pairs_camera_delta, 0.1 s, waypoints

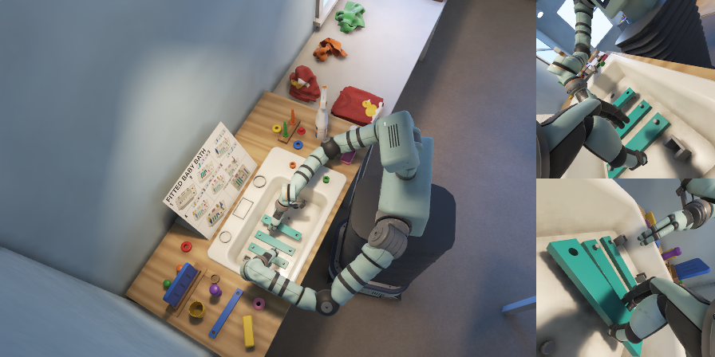R 29 204 1653, -14 35 92, -48 79 -38, 31, tips 12 16 105, 17 59 106, 3 60 105. L 14 344 1525, 8 46 88, -49 79 -37, 50, tips 12 -8 105, 18 -71 106, 4 -71 105. Base. Camera 1597, -8 -47 -88

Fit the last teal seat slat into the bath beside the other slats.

R: position x=+0 y=+5 z=+2 rotation rx=-1.5 ry=+3.5 rz=-2.3 grip=-15 thumb thumb_x=+0 thumb_y=+17 thumb_z=-4 index index_x=-1 index_y=-11 index_z=-3 middle middle_x=+1 middle_y=-6 middle_z=-2 | L: position x=+0 y=+0 z=+0 rotation rx=+0.1 ry=-0.2 rz=+0.0 grip=+1 thumb thumb_x=+0 thumb_y=+0 thumb_z=+0 index index_x=+0 index_y=-1 index_z=+0 middle middle_x=+0 middle_y=-1 middle_z=+0 | base forward=+0 left=+0 turn_left=+0.0
